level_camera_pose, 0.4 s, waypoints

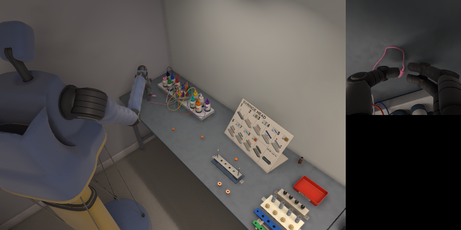R -351 1349 1671, 5 100 7, -25 -6 97, 14, tips 0 -19 157, 15 18 159, -15 17 159. Base. Camera 1402, -7 70 71, 99 10 0
R412837668505600507475494597014t500500500i500500500m500500500 B500500500

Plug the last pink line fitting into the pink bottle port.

R417839669500600501507499600018t500498501i500502501m500502501
